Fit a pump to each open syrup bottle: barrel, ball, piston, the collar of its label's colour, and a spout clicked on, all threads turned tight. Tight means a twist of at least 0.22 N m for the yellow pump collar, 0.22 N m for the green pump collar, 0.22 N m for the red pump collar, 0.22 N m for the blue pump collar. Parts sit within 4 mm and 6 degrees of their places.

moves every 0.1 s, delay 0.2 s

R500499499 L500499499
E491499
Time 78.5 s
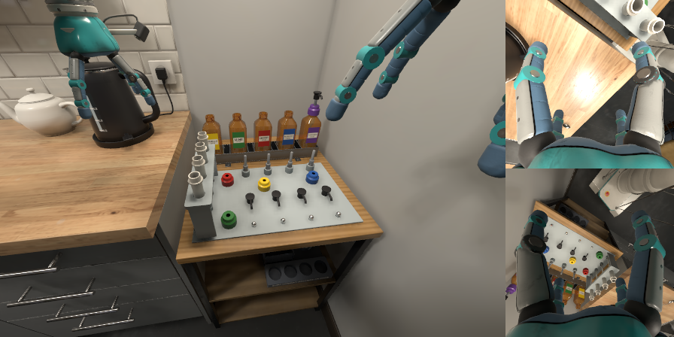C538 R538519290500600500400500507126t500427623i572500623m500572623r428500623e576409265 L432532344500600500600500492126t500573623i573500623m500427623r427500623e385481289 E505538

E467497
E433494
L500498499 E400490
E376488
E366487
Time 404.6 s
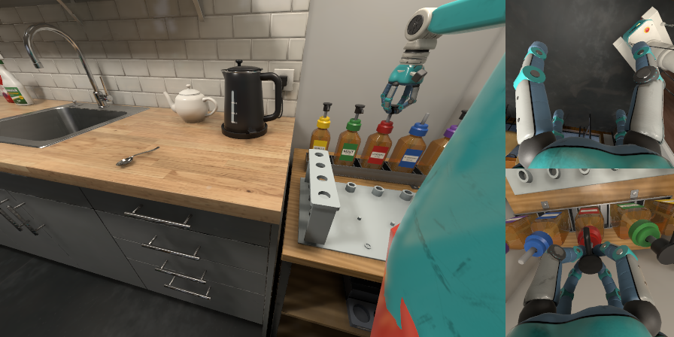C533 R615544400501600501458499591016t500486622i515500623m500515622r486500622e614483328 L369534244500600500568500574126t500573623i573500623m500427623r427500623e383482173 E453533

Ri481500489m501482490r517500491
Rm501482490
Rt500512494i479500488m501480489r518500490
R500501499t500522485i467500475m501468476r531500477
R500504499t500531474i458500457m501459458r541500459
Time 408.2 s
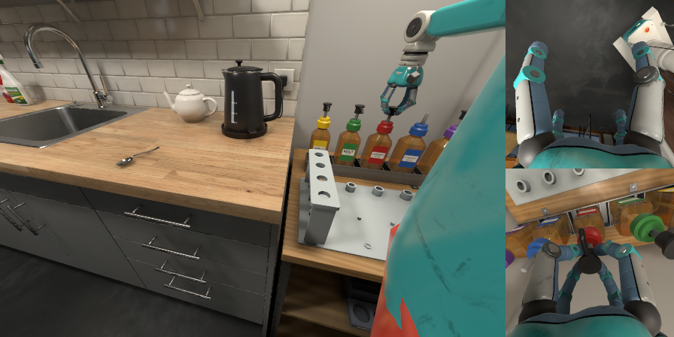C533 R615545401501600501470499595025t500480621i519500621m500519621r481500622e614484328 L369534244500600500568500574126t500573623i573500623m500427623r427500623e383482173 E453533

R500497499
R500489500t500499500
R501479498
R504471489
R506470478500499500500
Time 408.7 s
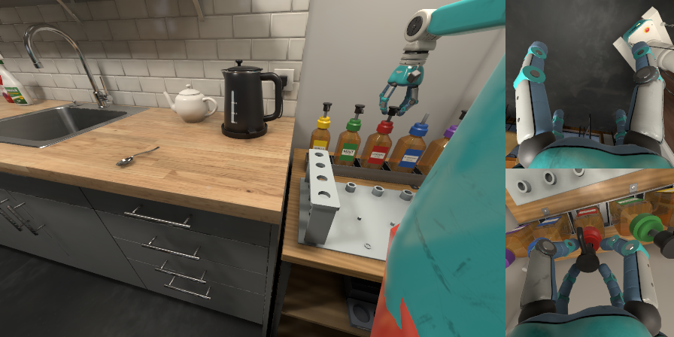C533 R615543400501600501470499595042t500473623i528500623m500528623r472500623e614483328 L369534244500600500568500574126t500573623i573500623m500427623r427500623e383482173 E453533

R510484465500497500500e528499469
R514500456500496501500e532514458
R518514453500497501500
R516523455499496500500
R514530458499496500500e517522460
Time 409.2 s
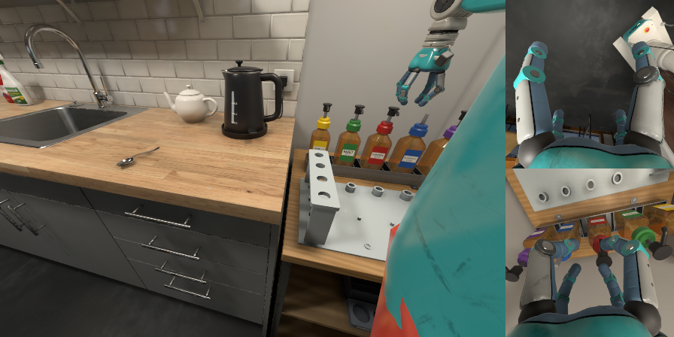C533 R619534387500600502466499594042t500472623i528500623m500528623r472500623e626480314 L369535244500600500568500574126t500573623i573500623m500427623r427500623e383482174 E453533

R513535461500496500500e512530461
R513537462500497500500e508529463
R512537463499497501500e503533463
R512538463499496501500e501529464
R512538463500496500500
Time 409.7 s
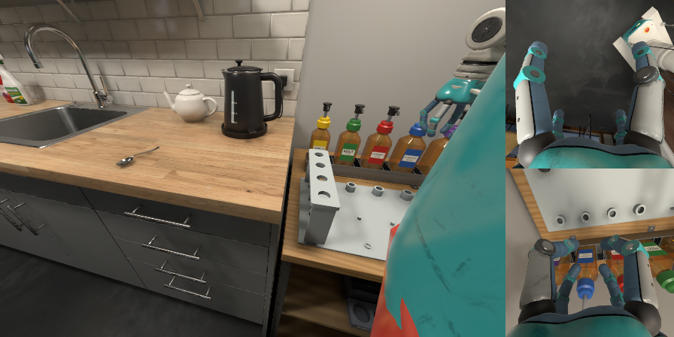C533 R627550365501600502460499592042t500472623i528500623m500528623r472500623e635493292 L369534244500600500568500574126t500573623i573500623m500427623r427500623e383482173 E453533

R513537463500497500500
R512537463500497500500
R512538463500496500500
R512538463500496500500
R512538465500497500500
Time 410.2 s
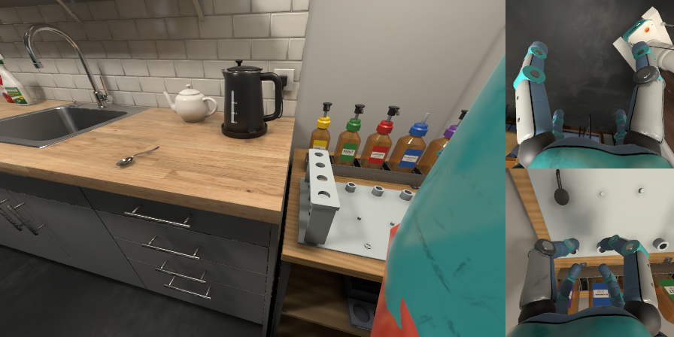C533 R634571345500600501455499589042t500472623i528500623m500528623r472500623e635504273 L369534244500600500568500574126t500573623i573500623m500427623r427500623e383482174 E453533

R511538469500497500500
R508532478
R504523488
R502512496
hold
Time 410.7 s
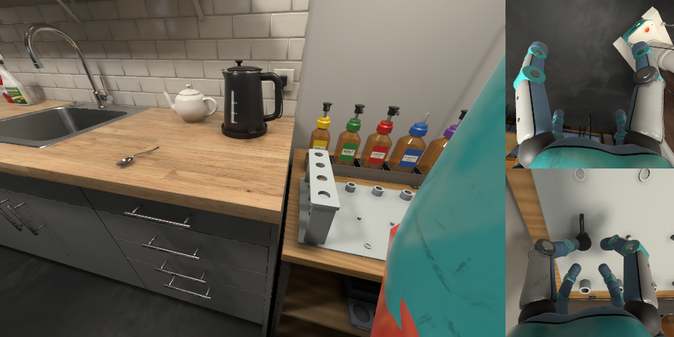C533 R639591328500600501449499586042t500472623i528500623m500528623r472500623e632510261 L369534244500600500568500574126t500573623i573500623m500427623r427500623e383482174 E453533

R500499500
hold
R500500500t500502500i498500500m500498500r501500500
R503506500t500503499i495500498m500495498r505500498
R506513500t500501500i499500500m500499500r501500500
R506516500t500504499i494500498m500494498r506500498
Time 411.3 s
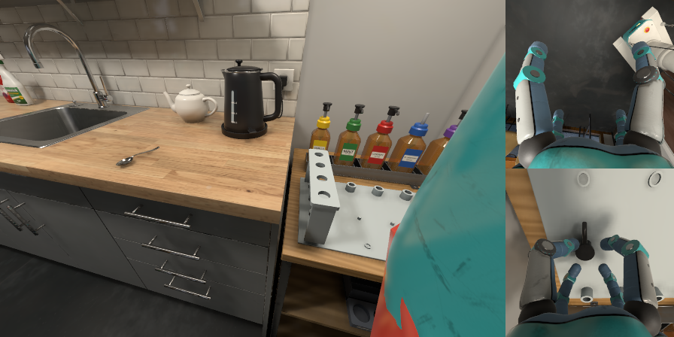C533 R640594326500600501449499586042t500472623i528500623m500528623r472500623e631512261 L369534244500600500568500574126t500573623i573500623m500427623r427500623e383482174 E453533

R503515500t500500501i501500501m500501501r499500501
R501509500t500504499i494500499m500494499r506500499
Rt500498501i503500501m500503501r497500501
hold
Rt500501501i499500501m500499501r501500501
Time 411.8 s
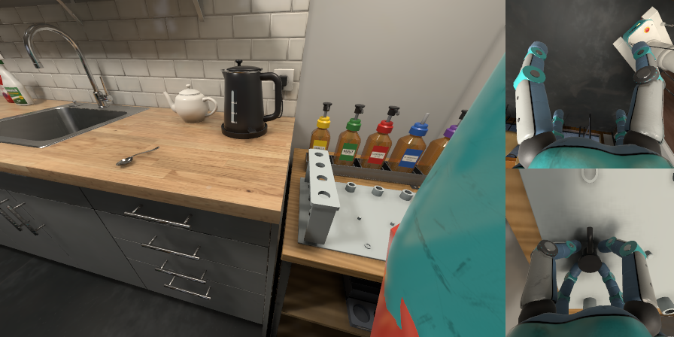C533 R642602326500600501449499586035t500475623i524500622m500524622r476500622e629516263 L369534244500600500568500574126t500573623i573500623m500427623r427500623e383482173 E453533

R500499500t500504500i497500501m500497501r503500501
Rt500505500
Rt500505500i495500500m500495500r505500500
Rt500505500i494500500m500495500r506500500
Rt500505500i494500500m500495500r506500500
Rt500505500i494500500m500495500r506500500
